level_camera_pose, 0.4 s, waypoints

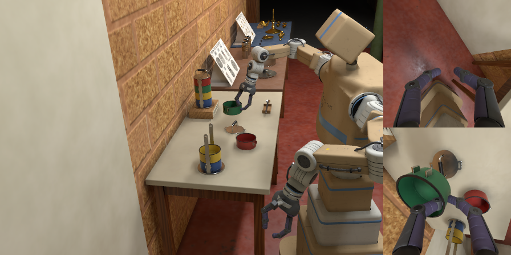R 195 824 1878, -36 93 -5, 78 27 -56, 0, tips 0 -6 145, 0 7 145. L 184 861 953, -43 90 -2, -61 -27 74, 25, tips 0 21 145, 0 -20 146. Base. Camera 1722, -4 44 90, 100 9 0
R549706719464593495578527444000t500500500i500500500 L546715488457590498439473574025t500500500i500500500 B500500500

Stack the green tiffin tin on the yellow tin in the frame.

R536691687464592486587527458000t500521488i500471482 L546715488457590498439472574025t500501500
